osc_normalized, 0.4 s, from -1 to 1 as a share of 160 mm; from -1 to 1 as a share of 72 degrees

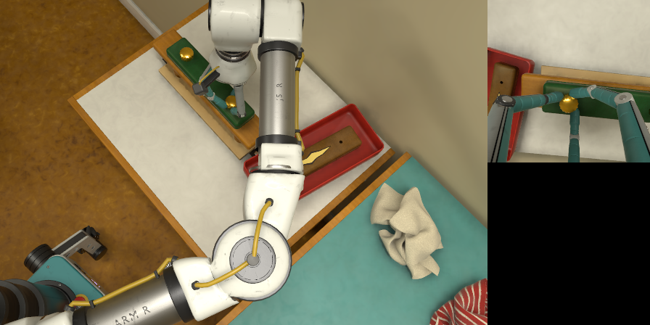R 650 -134 135, 0 0 -100, 54 84 0, 21, tips 0 -16 198, 15 -1 197, -9 17 198. Camera 314 -411 1018, 27 18 -94, 64 -76 3

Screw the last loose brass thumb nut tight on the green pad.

[-0.017, 0.007, -0.006, 0.000, 0.003, 0.000, 0.77, 0.006, 0.001, -0.001, 0.008, 0.030, 0.008, -0.011, -0.031, -0.005]
